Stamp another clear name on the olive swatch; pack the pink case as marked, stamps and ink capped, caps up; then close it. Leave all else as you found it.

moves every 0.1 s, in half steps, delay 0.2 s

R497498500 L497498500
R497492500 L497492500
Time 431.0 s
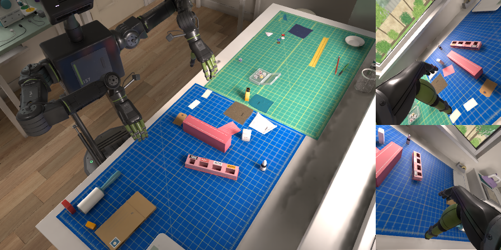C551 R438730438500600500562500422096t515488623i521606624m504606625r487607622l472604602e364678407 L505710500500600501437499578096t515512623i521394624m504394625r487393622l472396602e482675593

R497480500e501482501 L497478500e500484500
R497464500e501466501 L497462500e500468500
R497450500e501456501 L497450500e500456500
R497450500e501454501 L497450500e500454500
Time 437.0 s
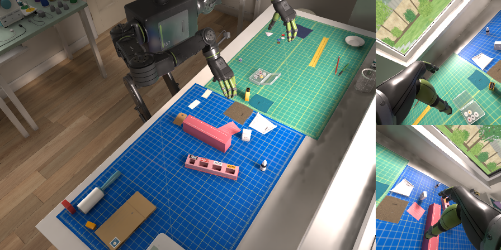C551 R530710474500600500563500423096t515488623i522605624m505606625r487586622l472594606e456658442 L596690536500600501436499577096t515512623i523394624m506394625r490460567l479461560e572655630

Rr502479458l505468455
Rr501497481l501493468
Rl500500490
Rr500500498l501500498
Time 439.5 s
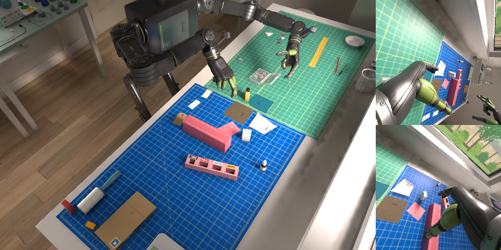C551 R530710474500600500563500423096t515488623i523606624m506606625r490540566l479539560e456658442 L603726524423500437459424550096t515512623i523394624m506394625r490460567l479461560e572707618

L494494503
hold
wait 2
R506508511500494500500t500510501i500486501m500489500
R518520525500488500500t500512501i500485501m500488500
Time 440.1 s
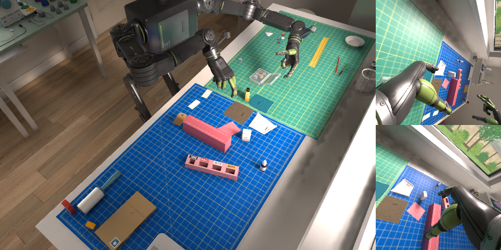C551 R530710474500600500563500423096t515488623i523606624m506606625r490540566l479539560e456658442 L603726524423500437459424550096t515512623i523394624m506394625r490460567l479461560e572707619

R533538544500480500500t500514501i501487500m500488500
R546552562500472500500t500512500i501489500m500488500
R554560572500468500500t500512500i500488500m500488500
R554562574501466499500t500512500i500488500m500488500
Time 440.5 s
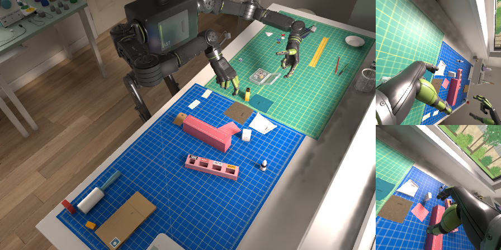C551 R535716481500600500572500430075t515502624i524589625m506593625r490540566l479539560e464662445 L603726524423500437459424550096t515512623i523394624m506394625r490460567l479461560e572707619

R552562573501466499500t500511500i500489500m500488500
R554560572500466497500t500510500i500495500m500489500 L496496499
R555560573500466497500t500502500i500496500m500495500
R557562574501466499500t500502500m500497500e546574545
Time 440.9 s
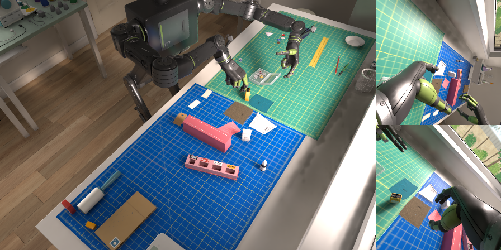C551 R546728494499600500585501447048t515514624i524576625m506579625r490540566l479539560e473668451 L603726524423500437459424550096t515512623i523394624m506394625r490460567l479461560e572707619

R555560573501468499500t500502500i500498500m500498500e536600547
R551556566501470499500t501513498i499493499m500493498r500500498l500500498e527608553
R540542551500476497500t500505499i500498499m500497499r500500499l500500499e519584547
R524528533500484497500t500499500i500502500m500502500r500500501l500500501e510556534
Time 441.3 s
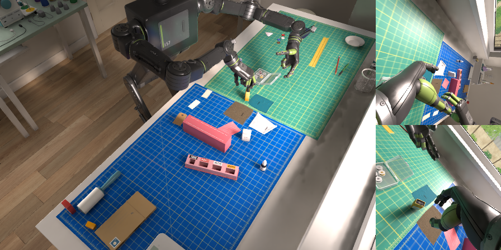C551 R559742510499600500595501470038t515519625i524572625m506573625r490540566l479539560e483683460 L603726524423500437459424550096t515512623i523394624m506394625r490460567l479461560e572707619

R510512515r500500501l500500501e505528518
Re502510507
hold
R496496499500500500500
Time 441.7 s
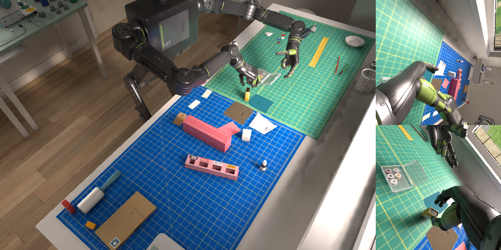C551 R565749518500600500598500482035t515522624i524572625m506572625r490540566l479539560e486696468 L603726524423500437459424550096t515512623i523394624m506394625r490460567l479461560e572707619

hold
hold
hold
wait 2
R496496499
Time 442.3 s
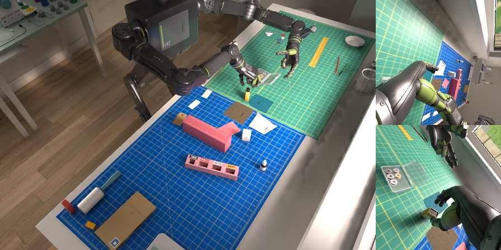C551 R565749518500600500598500482036t515521624i524572625m506573625r490540566l479539560e486696467 L603726524423500437459424550096t515512623i523394624m506394625r490460567l479461560e572707619

hold
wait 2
R501512493
R502526486
R501540487e490538507
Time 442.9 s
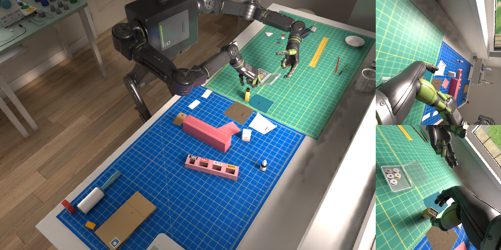C551 R565749518500600500598500482036t515521624i524572625m506573625r490540566l479539560e486696467 L603726524423500437459424550096t515512623i523394624m506394625r490460567l479461560e572707619

R500546492t500505500i500495500m500496500e486554515
R498544496e489544515
R499534499t500505500i500495500m500496500
R497520503t500504500i500495500m500496500
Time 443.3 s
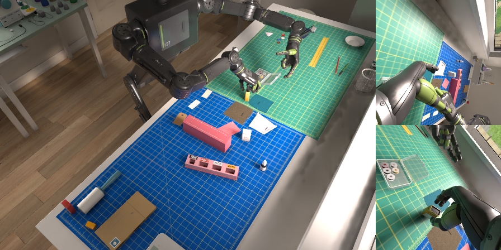C551 R566758515499600500598501482032t515524624i524570625m506571625r490540566l479539560e483704469 L603726524423500437459424550096t515512623i523394624m506394625r490460567l479461560e572707619

Rt500504500i500495500m500496500
R497498500i500495500m500496500
Rt500504500i500495500m500496500
Rt500499500i500499500m500496500
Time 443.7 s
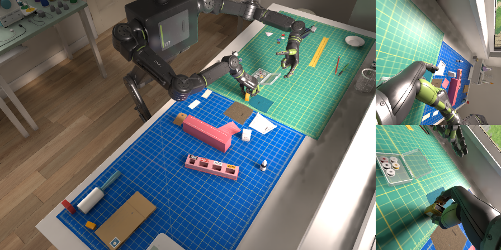C551 R566762515500600500598500482022t515528624i524564625m506566625r490540566l479539560e483706470 L603726524423500437459424550096t515512623i523394624m506394625r490460567l479461560e572707619

Rm500496500
R497496500t500504499i499497499m500499500 Lt500495501i500507501m500506500
R497482500t501513497i499493498m500498498r500500498l500500498 L493498499t500488501i500515501m500512500
R497462500501502499500t501519495i499491498m500495498r500500497 L490498496t500487501i501514501m500512500
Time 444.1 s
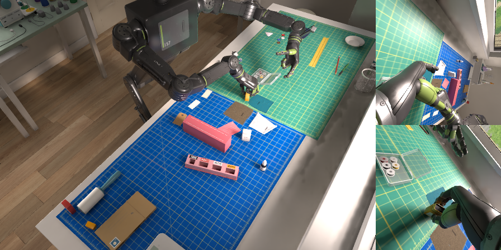C551 R566762515500600500598500482019t515527624i524562626m506562625r490540566l479539560e483706469 L603726524423500437459424550096t515512623i523395624m506394625r490460567l479461560e572707619

R495436493507506498500i499491497m500493497r500500497l501500497 L484496491t500487500i501511500m500512500
R492420485518512498500t502517495i498490497r500500497 L478496485t500488500i500511500m500512500
R486434471534524496500m500492497r500500497l501501498e474482460 L470498480t500487500i500511500m500512500
R483456462547534497500r500500497l500500498e456498454 L464500477t500487500i500511500m500512500
